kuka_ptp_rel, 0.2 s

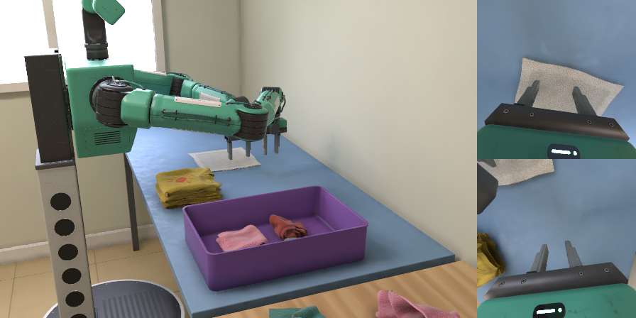R joints 81 23 -86 84 82 -90 -29, 646 -75 119, -1 0 -100, 100 -1 -1, 35. L joints 73 31 -87 96 75 -86 -20, 584 112 48, 0 0 -100, -100 -8 0, 69. Torso joints 634. Base. Camera -58 -1732 740, 31 89 -34, 94 -33 -2

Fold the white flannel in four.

R: PTP_REL {A1 -0.24, A2 -2.28, A3 -0.66, A4 -1.58, A5 -0.27, A6 0.68, A7 0.79}
L: PTP_REL {A1 0.33, A2 1.85, A3 0.47, A4 0.02, A5 0.77, A6 -0.19, A7 -2.40}
L: GRIP(59.5)
